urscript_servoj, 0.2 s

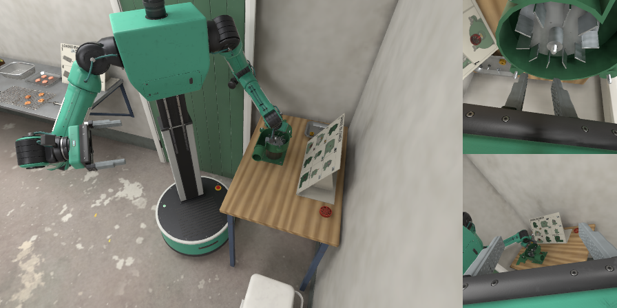R joints 18 37 7 118 -62 79 -20, 480 -227 647, 9 99 -11, 91 -13 -40, 110. L joints -37 24 12 116 -3 -104 -52, 156 526 181, -37 49 -79, -78 -63 -3, 35. Torso joints 920. Base. Camera 1106 -127 1151, -65 25 -72, 37 93 -2
servoj([0.3216, 0.6513, 0.1195, 2.0579, -1.0850, 1.3872, -0.3413]) # right
rq_move(0) # right
servoj([-0.6463, 0.4259, 0.2108, 2.0235, -0.0557, -1.8220, -0.9040]) # left
rq_move(174) # left
set_torso([0.920])
set_base([0.000, 0.000, 0.0000])

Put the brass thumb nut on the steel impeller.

servoj([-0.6816, 0.3884, 0.4446, 2.0093, 0.0714, -1.7161, -0.8469]) # left
set_base([0.000, 0.000, -0.0002])
